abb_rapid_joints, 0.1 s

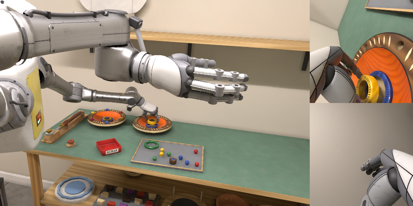R joints 14 118 11 128 -138 80 5, 552 -477 637, 100 -1 0, -1 -99 -13, 104, tips 9 -10 133, 25 112 135, 7 113 135, -11 113 131. L joints 22 54 -23 78 50 -39 -29, 702 570 59, 27 36 -89, -84 54 -4, 37, tips 12 -12 134, 16 -82 136, 7 -48 68, -11 -47 60. Torso joints 848. Base. Camera 285 -930 749, 26 90 -34, 96 -26 4
T_ROB_R: MoveAbsJ [13.7,118.5,10.8,128.4,-138.1,79.7,4.6], vmax, fine, tool0;
T_ROB_R: g_MoveTo 103.7;
T_ROB_R: Set_thumb [8.8,-9.9,133.1];
T_ROB_R: Set_index [24.9,112.2,134.9];
T_ROB_R: Set_middle [6.5,112.7,135.3];
T_ROB_R: Set_ring [-11.4,113.1,131.3];
T_ROB_L: MoveAbsJ [21.7,53.6,-22.5,77.9,50.3,-39.3,-28.5], vmax, fine, tool0;
T_ROB_L: g_MoveTo 36.9;
T_ROB_L: Set_thumb [12.3,-12.1,133.9];
T_ROB_L: Set_index [16.4,-82.1,135.5];
T_ROB_L: Set_middle [6.7,-48.3,67.8];
T_ROB_L: Set_ring [-11.0,-46.9,60.4];
Set_torso [847.8];
Set_base [0.0,0.0,0.0];

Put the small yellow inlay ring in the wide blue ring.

T_ROB_R: MoveAbsJ [13.6,118.5,10.9,128.3,-138.1,79.6,4.7], vmax, fine, tool0;
T_ROB_L: MoveAbsJ [21.5,53.2,-22.6,77.7,49.8,-38.9,-28.5], vmax, fine, tool0;
T_ROB_L: g_MoveTo 21.7;
T_ROB_L: Set_thumb [11.3,-24.1,132.9];
T_ROB_L: Set_index [17.3,-70.4,133.3];
T_ROB_L: Set_middle [6.6,-48.3,67.7];
T_ROB_L: Set_ring [-11.0,-47.0,60.4];
